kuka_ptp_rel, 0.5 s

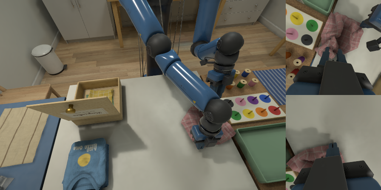R joints -23 54 35 -4 -79 24, 703 30 28, 18 0 -98, -1 -100 0, 2. L joints -12 15 120 -4 -115 23, 529 138 119, 34 -1 -94, 23 -97 9, 28. Torso joints 589. Base. Camera 826 -203 609, -58 4 -81, 13 99 -4

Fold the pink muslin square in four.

R: PTP_REL {A1 4.06, A2 -6.70, A3 13.43, A4 0.75, A5 -6.42, A6 -4.54}
R: GRIP(4.9)
L: PTP_REL {A1 1.76, A2 5.31, A3 -8.47, A4 0.91, A5 1.23, A6 -6.78}
